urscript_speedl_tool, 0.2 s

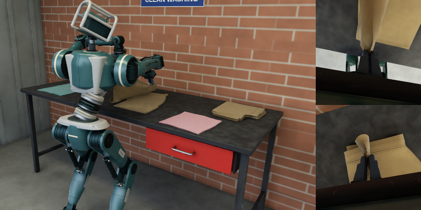R -37 477 2185, 27 87 41, 83 0 -55, 8. L -254 337 1878, 0 100 0, 83 0 -55, 4. Base. Camera 1377, 1 29 96, 100 -3 0

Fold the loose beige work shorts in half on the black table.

speedl(in_tool([0.000, 0.000, 0.000, 0.00, 0.00, 0.00]), a=5) # right
rq_move(241) # right
speedl(in_tool([0.000, 0.000, 0.000, 0.00, 0.00, 0.00]), a=5) # left
rq_move(255) # left
set_base([-0.026, -0.119, 0.00])
